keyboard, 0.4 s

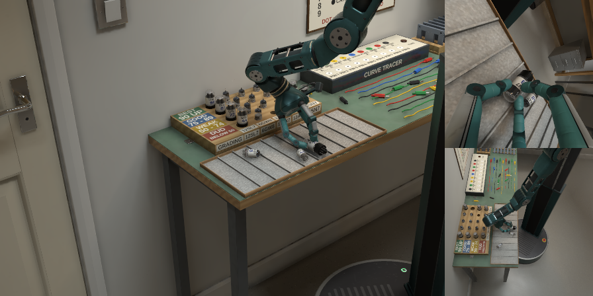R 204 825 1476, 42 69 -59, -51 -36 -78, 23, tips 0 -23 152, 12 7 149, -19 11 152. Base. Camera 859, -2 49 87, 100 4 0

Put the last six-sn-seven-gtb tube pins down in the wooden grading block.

> r20 j1 x16 thumb 0 1 -1 index -1 0 -1 middle 1 -1 -1
